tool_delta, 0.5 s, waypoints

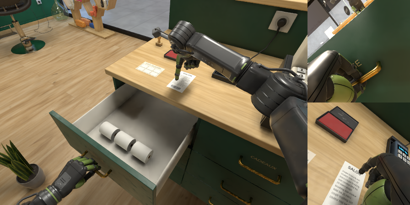R 120 404 588, -5 100 3, 57 0 82, 50, tips 15 2 124, 15 90 125, 6 44 74, -10 40 66, -21 39 60. L -211 607 267, 41 71 58, -41 71 -58, 0, tips 15 -45 122, 21 -52 125, 5 -47 123, -12 -48 122, -28 -58 109. Camera 717, 0 71 71, 100 0 0

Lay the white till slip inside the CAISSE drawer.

R500508527500496500501t500500500i500500500l500500500 L500506493500500499501t506467480i498522489m500505496r500504498l500503499
